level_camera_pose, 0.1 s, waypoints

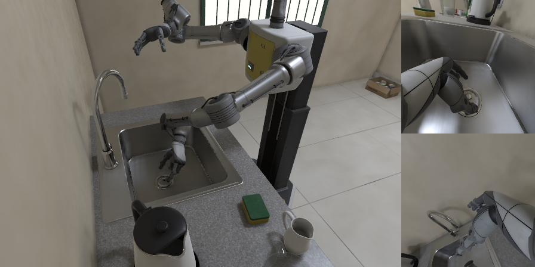R -215 378 1101, -8 45 -89, -99 9 13, 104, tips 9 -10 133, 25 112 135, 7 113 135, -11 113 131. L -155 842 824, -57 74 -35, -52 0 85, 49, tips 11 -6 134, 16 -95 135, 7 -47 80, -11 -44 71. Camera 1641, 0 60 80, 100 -1 0
R446595525492545411401509513104t500500500i500500500m500500500r500500500 L461710456443574465448500585049t500500500i500500500m500500500r500500500

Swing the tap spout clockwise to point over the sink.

R441600520492546411401508514104 L461698456443574465448500585064t498511500i500490500
